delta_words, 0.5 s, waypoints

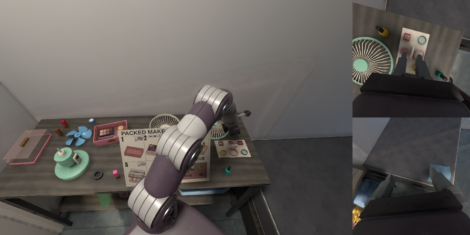R 497 543 -161, 68 65 35, 47 0 -88, 94. L 318 683 522, 39 92 4, 9 1 -100, 26. Base. Head 42 46. Camera 805, 0 72 69, 100 0 0

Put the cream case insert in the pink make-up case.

R right 0 tipaway 0 L right 14 down 40 near 3 cw 2
